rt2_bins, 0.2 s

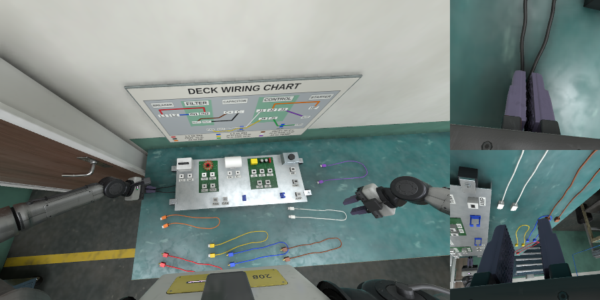R 193 -484 157, -21 45 -87, -90 -43 0, 28. L 321 347 20, 0 -47 -88, -100 0 0, 4. Base. Head -4 69. Camera 216 -4 767, 36 -2 -93, -6 -100 0

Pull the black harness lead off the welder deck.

0 128 128 128 128 128 128 178 128 128 129 128 128 128 140 128 128 128 128 128
